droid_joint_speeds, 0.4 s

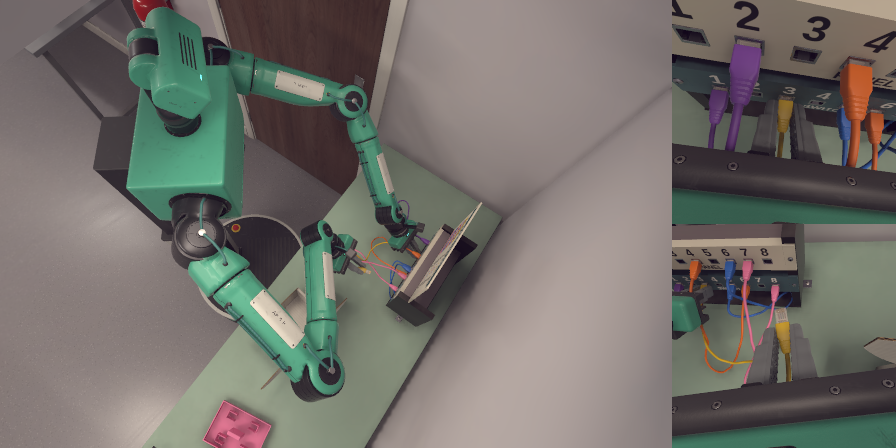R joints 68 50 -104 135 -163 100 117, 469 -245 245, 63 -30 -71, -44 -90 -1, 12. L joints 74 -3 -121 61 35 -24 -107, 689 -166 104, 53 -46 -71, -65 -76 1, 13. Torso joints 839. Base. Camera 327 -529 1396, 6 35 -93, 100 -7 4

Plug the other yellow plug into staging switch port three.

[0.00, -0.01, 0.00, 0.02, -0.01, 0.03, 0.01, 1.00, -0.01, 0.10, 0.06, 0.18, -0.17, -0.10, 0.08, 1.00, 0.000, 0.001, -0.001, -0.004]
